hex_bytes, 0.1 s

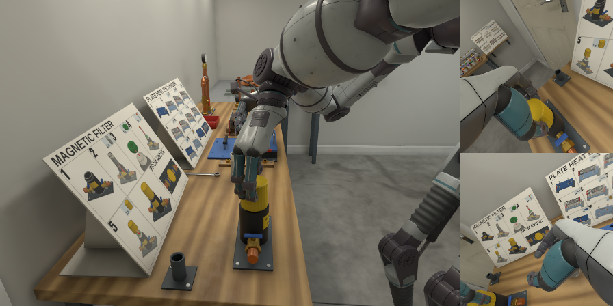R 49 257 809, -24 51 -83, -91 18 38, 20, tips 21 30 153, 23 85 155, 9 54 93. L 36 308 554, -1 100 2, 35 -1 94, 48, tips 24 -22 153, 31 -89 154, 7 -92 154. Base. Camera 457, -1 39 92, 100 3 0

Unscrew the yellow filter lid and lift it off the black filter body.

800800800800800800D5D8008008008008008008008008008068007FF807805684B84800800800800800800800800800800800800
